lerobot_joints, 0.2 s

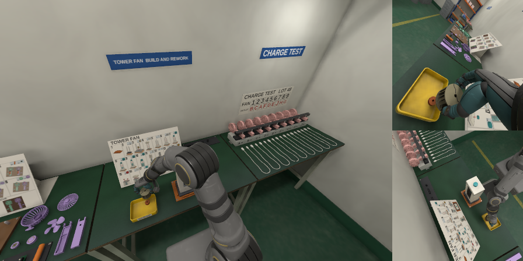R joints -18 30 4 109 61 29 -102, 443 251 119, 0 0 -100, 32 95 0, 43, tips 13 7 105, 21 63 105, 6 63 105. Torso joints 570. Base. Camera 21 128 776, 75 -29 -60, -36 -93 0
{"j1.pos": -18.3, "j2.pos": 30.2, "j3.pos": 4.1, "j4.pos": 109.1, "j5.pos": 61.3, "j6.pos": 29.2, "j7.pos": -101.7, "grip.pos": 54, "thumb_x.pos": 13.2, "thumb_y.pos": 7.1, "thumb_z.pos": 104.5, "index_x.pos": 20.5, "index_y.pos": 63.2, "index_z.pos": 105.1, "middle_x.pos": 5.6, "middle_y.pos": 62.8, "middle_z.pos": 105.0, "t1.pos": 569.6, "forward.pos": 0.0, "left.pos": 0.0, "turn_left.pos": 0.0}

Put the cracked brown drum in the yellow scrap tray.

{"j1.pos": -16.9, "j2.pos": 33.4, "j3.pos": 12.9, "j4.pos": 114.2, "j5.pos": 74.0, "j6.pos": 18.4, "j7.pos": -112.7, "grip.pos": 35, "thumb_x.pos": 13.1, "thumb_y.pos": 18.9, "thumb_z.pos": 103.8, "index_x.pos": 19.9, "index_y.pos": 58.4, "index_z.pos": 104.4, "middle_x.pos": 5.5, "middle_y.pos": 56.3, "middle_z.pos": 103.4, "t1.pos": 569.6, "forward.pos": 0.1, "left.pos": 0.1, "turn_left.pos": 0.0}
